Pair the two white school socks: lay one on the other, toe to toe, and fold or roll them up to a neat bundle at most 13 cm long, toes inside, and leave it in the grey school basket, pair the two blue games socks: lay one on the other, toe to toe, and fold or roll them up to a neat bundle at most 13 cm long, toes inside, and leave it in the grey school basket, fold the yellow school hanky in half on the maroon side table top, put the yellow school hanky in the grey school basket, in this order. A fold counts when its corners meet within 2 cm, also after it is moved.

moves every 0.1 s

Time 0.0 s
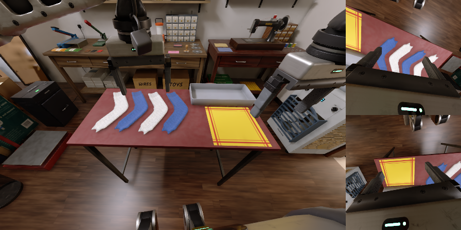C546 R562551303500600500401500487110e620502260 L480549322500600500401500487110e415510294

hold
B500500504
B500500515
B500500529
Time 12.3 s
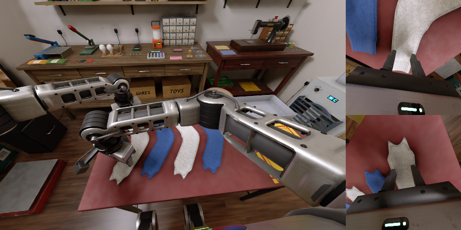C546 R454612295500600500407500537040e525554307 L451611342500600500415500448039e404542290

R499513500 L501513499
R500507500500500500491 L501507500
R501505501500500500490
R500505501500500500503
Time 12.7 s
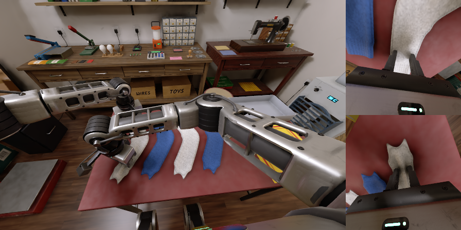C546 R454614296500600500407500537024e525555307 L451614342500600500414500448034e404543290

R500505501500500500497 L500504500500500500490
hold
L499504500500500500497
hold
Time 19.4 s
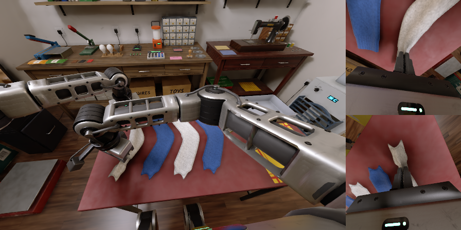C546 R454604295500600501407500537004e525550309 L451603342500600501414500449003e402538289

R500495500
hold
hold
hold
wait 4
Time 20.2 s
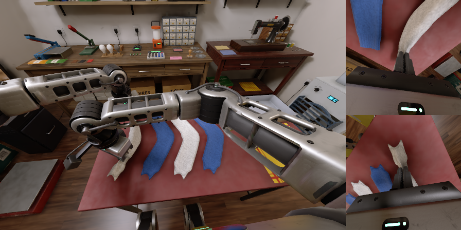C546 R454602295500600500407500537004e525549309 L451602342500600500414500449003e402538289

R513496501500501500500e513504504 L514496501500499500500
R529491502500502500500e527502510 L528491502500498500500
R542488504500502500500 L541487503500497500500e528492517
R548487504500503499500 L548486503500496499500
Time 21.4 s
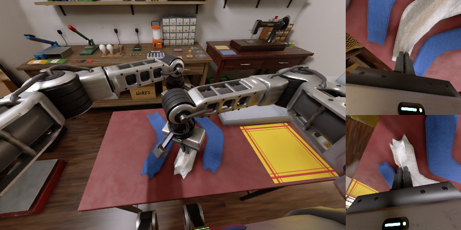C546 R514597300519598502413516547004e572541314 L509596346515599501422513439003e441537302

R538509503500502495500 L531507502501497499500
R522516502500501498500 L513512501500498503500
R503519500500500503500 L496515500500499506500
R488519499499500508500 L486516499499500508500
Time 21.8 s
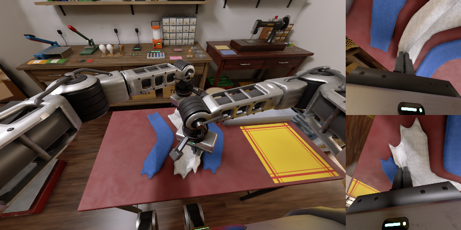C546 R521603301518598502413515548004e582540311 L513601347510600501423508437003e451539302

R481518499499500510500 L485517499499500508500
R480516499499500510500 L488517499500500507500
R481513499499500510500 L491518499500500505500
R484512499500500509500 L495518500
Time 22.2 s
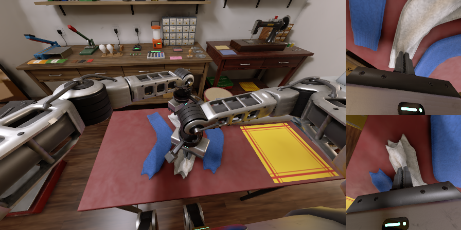C546 R512610300503600500412502548004e582546310 L508608346501600500423501437003e452542301

R491512499 L497517500500500501500
R497511500500500502519 L499514500500500501519
R499506500 L500508500
hold
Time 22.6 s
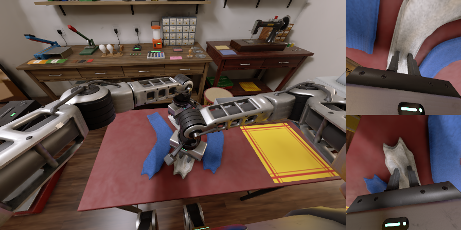C546 R511613300500600500412499548022e582548310 L508613346500600500423500437022e453544301

hold
R500501500500500500522 L500501500500500500523
hold
L500500500
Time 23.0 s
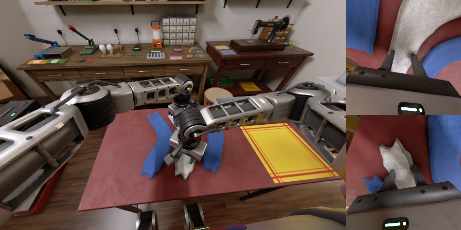C546 R511613300500600500412499548044e582548310 L508613346500600500423500437045e453545301

hold
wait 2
R501489500 L500489500
R503478500500501500503 L500477500
R513474503500502500500 L498474499
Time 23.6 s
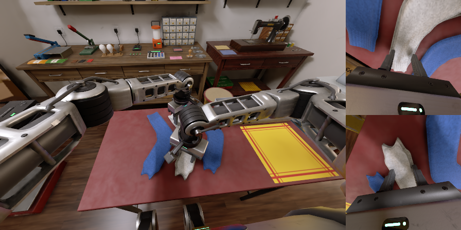C546 R511609300500600501412499548047e583546310 L508608346500600500423500437045e452542301

R526477505500503500500 L497478498
R539483508500505500500 L496485498500499500500
R548489510500506499505 L495490497500498500500
R551492510500507499500 L494493497500498500500
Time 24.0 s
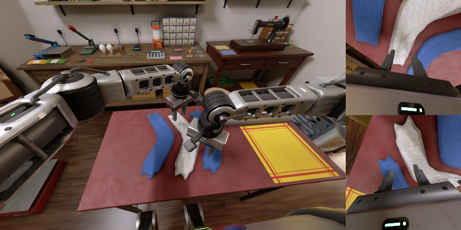C546 R527601304500600501416500554052e599540301 L506601345500600500424500435045e448538302

R551492510500507500503 L495494495500498500503
R551492511500506500500 L496495489500496500500
R551492513500507500504 L496496482500495500504
R550492514500507499500 L498498471501493500500
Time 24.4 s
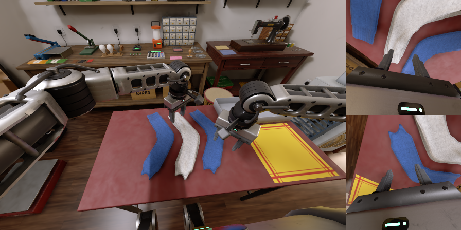C546 R550597309499600501422499563059e617535282 L504599340500600501427501431052e442537302

R548492514500507499500 L500501460501490499504
R541492514500506500500 L502503452500488499500
R533494513500505500504 L503504449500488499504
R527495513500505499500 L504506447501488499500
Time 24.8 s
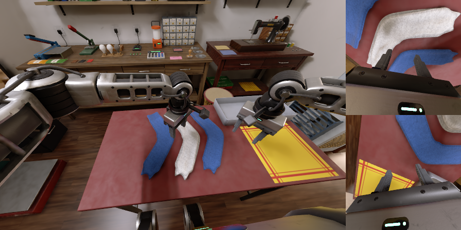C546 R568594315499600501428499569063e624533269 L505600321501600503440503420060e434537302

R524495512500505499500 L504507447501487500504
R522495511500504500500 L505506447500487500500
R521495511500503500500 L505506449500488499500
R518496509500503499500 L504505458500490499500
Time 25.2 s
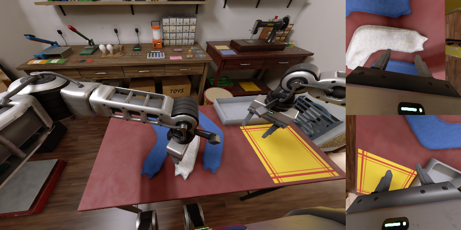C546 R578592320499600500433499574063e625532265 L506602297502600505456505411064e434539301

R513497507500503499503 L503503468500492499500
R507499504 L502502482
L500501495500499500503
L500500500
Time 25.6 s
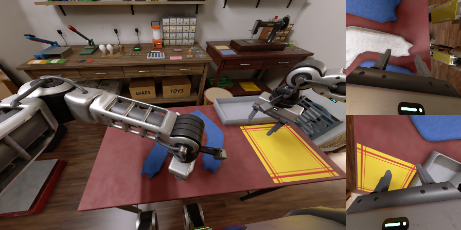C546 R582591322500600500435500576066e625532264 L507603289502600505462506408067e436541301

R500500500
L500500500
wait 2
L502512499500498500500
L503524498500497500500
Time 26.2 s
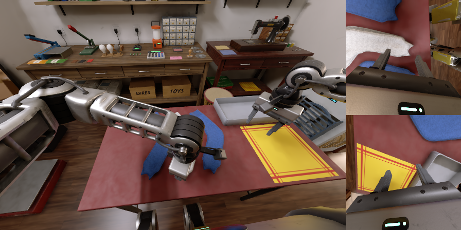C546 R582591322500600500434500576066e625532264 L508605289502600505463506407067e437542301

L503525498500498500500
L502520500500499500487
L501512503
L502504505501500499487
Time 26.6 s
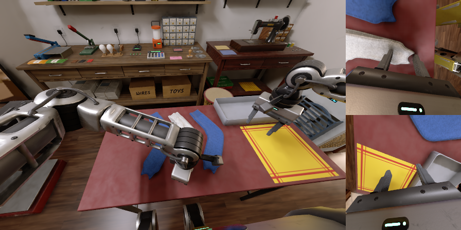C546 R582591322500600500434500576066e625532264 L509614289502600505465505406054e438547301

L502501506
L502501507502500500490
L503501508503500499490
L503501508503500499490
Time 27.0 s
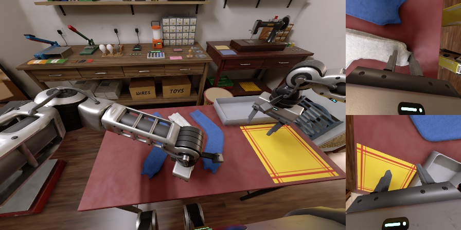C546 R582591322500600500434500576066e625532264 L510614291503600508465509407031e438546301

L502501508504500499490
L502501507505500498490
L503501507505500498490
L503500507503500499494
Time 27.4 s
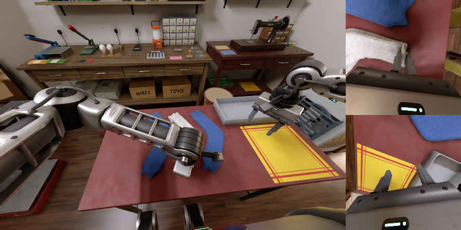C546 R582591322500600500434500576066e625532264 L511614295506599515466516407011e439546301

L502492507500499500494
L502483508498497500494
L503477510496495501500
L504477511495493501500
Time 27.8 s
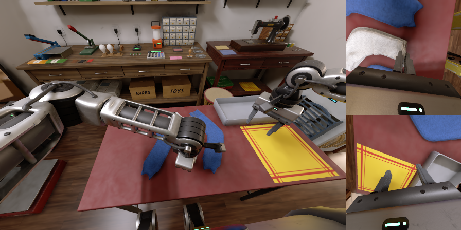C546 R582591322500600500434500576066e625532264 L512608298505599513470514406006e439542301

L503486506
L501496502499498500500
L500500500499500500490
L500500500500500500500
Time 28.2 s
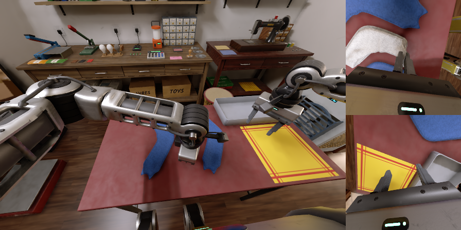C546 R582591322500600500434500576066e625532264 L513604300504599510473510404006e439541302

hold
hold
hold
L504496510497494501500
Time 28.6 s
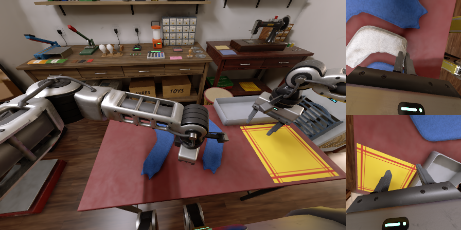C546 R582591322500600500434500576066e625532264 L513604300503599510475510404006e440541302

L508492520494488501500
L508491525494485501500
L506493527495484501500
L503498531496484501500
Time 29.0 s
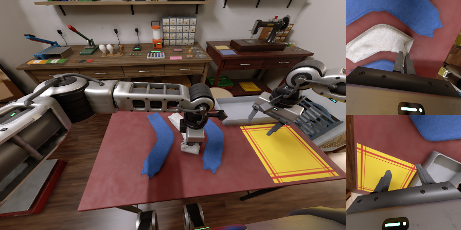C546 R582591322500600500434500576066e625532264 L516600312500600501497501400006e444540302

L501503532498484500500
L498509530500485500500
L496512527500488500500
L496515522500491500500
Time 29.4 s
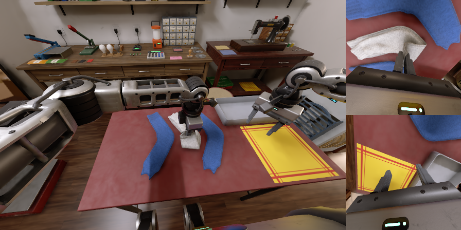C546 R582591322500600500434500576066e625532264 L515605325500600499518499402005e447542302

L497515517501494500510
L497511513501497500500
L498505510500498500521
L498502509500499500500
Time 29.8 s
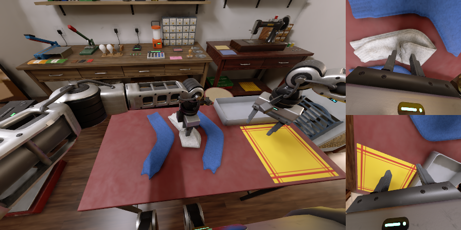C546 R582591322500600500434500576066e625532264 L514609330500600500522500403036e448544301

L498500508
L499500505
hold
hold
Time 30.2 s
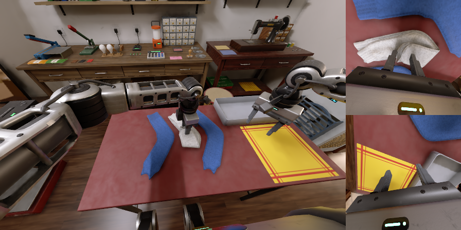C546 R582591322500600500434500576066e625532264 L513609332500600500522500403036e449544301

hold
hold
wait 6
R497500502 L497489501500501500500
R491501504 L492479501500503500500
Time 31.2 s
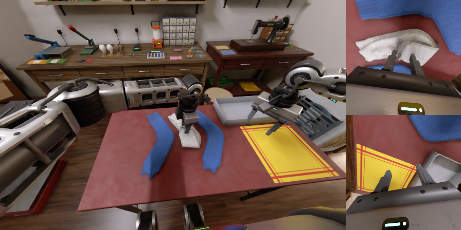C546 R581591322500600500434500575066e625532265 L512605332500600500521500402036e448543301

R476502510500501500500e492500524 L480480502500509500500
R461502516499502500500e485501538 L468486502500514500500
R453502520499503500500e479501545 L462488503500516500500
R452503520499503499500 L461488503500517500503
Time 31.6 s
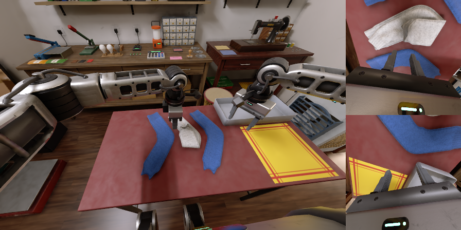C546 R564592329501600499437501578066e619532279 L498599333500600501500501400036e436539302

R453503520500503499500 L462489502500517500500
R453504520500502500500 L461490502499516500500
R453505520500502500500 L461491503499516500500
R453505520499503500500 L461493503500517500500
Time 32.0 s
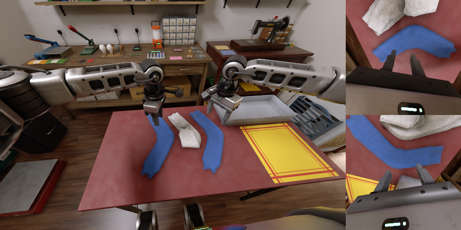C546 R543594338502600498440503580066e604534298 L481595334500600500475500403039e420536298

R453505520499503500500 L461494503500517501500
R453506519500502500500 L462495503500517501500
R453507519500502500500 L462497503500517500500
R453508520500502500500 L462498502499516500500
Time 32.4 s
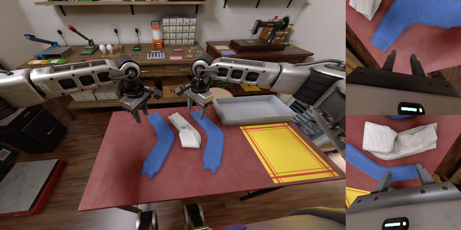C546 R522597347502600496443504582066e585537310 L464593335500600500451500413039e407534293

R454508520500502500500 L462499502499516500500
R456507519500503499500 L464499503500516500500
R464506516 L470499502500513500500
R473505512500501500500 L477499502500510501500
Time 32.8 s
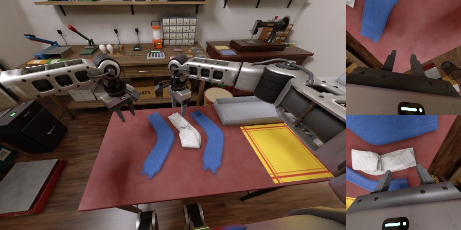C546 R504600354503600496446505584066e564539316 L450592336500600500433500425039e398534287

R486502507 L488499501
R496500502
L500500500500500500500
hold
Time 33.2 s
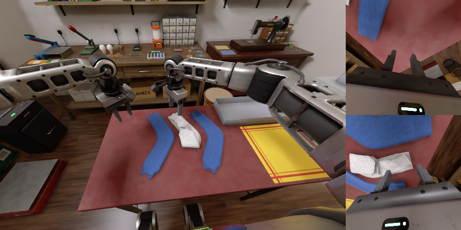C546 R502600355503600496446505584066e559539317 L448592336500600500431500427039e397534286

R500502500
R500512501
R500523501
R500527501
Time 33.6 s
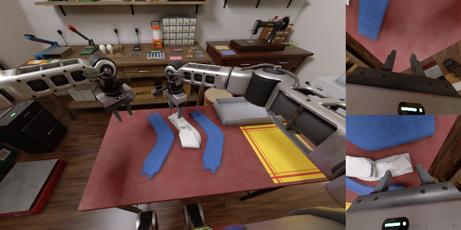C546 R502607355503600496446505584066e559542316 L448592336500600500431500427039e397534285

R500525500501500500497
R500519499
R501513499500500500486
R502506497499500500500
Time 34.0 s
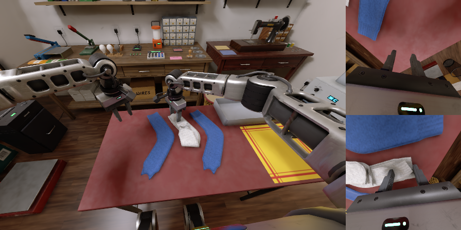C546 R502614355503600496446505584050e558546316 L448592336500600500431500427039e397534286

R504502495498500499490
R505503493498500499490
R504503493498500499490
R505502493498500498490
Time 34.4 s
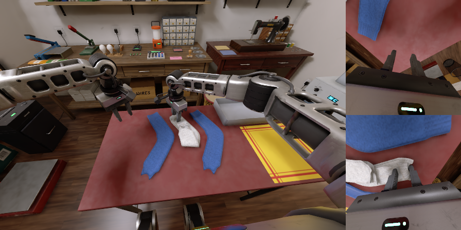C546 R504614353504600493446508584030e559546316 L448592336500600500431500427039e397534286

R505502493497500498490
R505502493496500497490
R505503494495501497490
R504502493496500498490
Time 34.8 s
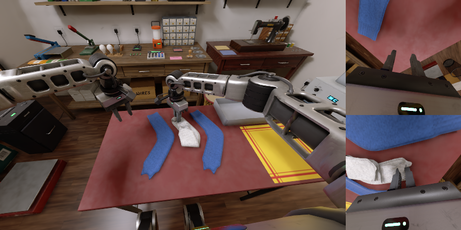C546 R505614350508599487447515584011e559546316 L448592336500600500431500427039e397534286

R504501494498500498494
R504493494500500500494
R504484495503500502500
R504478495507500504500
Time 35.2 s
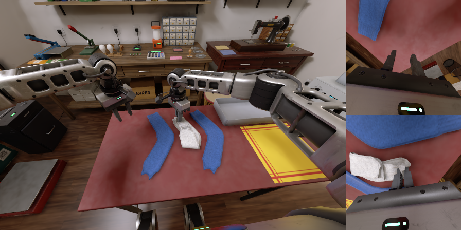C546 R507609348507599490447512584006e562544315 L448592336500600500431500427039e397534285

R504478494509500506500e528485498
R503486496506500504500
hold
hold
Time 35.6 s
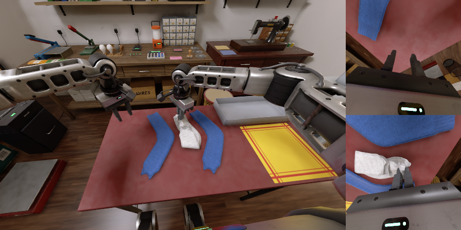C546 R508604346502600497446503584006e570540315 L448592336500600500431500427039e397533285

hold
hold
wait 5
R503494491504503502500
R506488483508505503500
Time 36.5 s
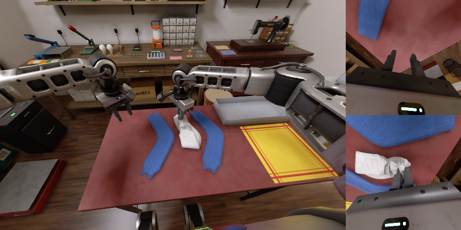C546 R508603345501600499448501585006e573540314 L448592336500600500431500427039e397533285

R508485479509506503500
R508487478509507504500
R508489477510507505500
R508491476511507505500
